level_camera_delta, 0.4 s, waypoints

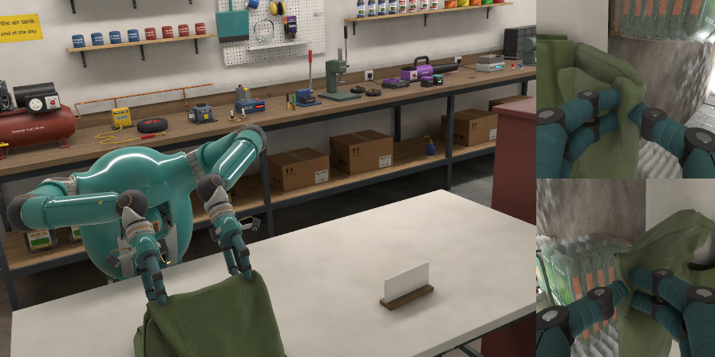R -267 554 872, 32 66 -68, -29 75 59, 0, tips 0 -6 142, 12 11 145, -12 10 145. L -95 559 956, 32 66 -68, 29 -75 -59, 3, tips 0 10 144, 12 -11 144, -12 -11 145. Base. Camera 781, -3 33 94, 100 8 0

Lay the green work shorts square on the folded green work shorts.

R473525555509500504500t500522486i500481491m500480490 L473525555509500504497t500475485i500519491m500520490 B500500500
